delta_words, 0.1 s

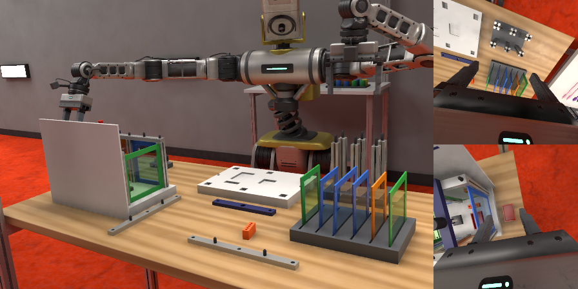R -514 274 1441, -23 91 -35, -83 0 56, 57. L 347 161 1145, 0 100 0, 87 0 -49, 110. Base. Camera 477, -2 24 97, 100 7 0

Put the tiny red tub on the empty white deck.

R down 32 tipaway 0 L right 0 B500500500
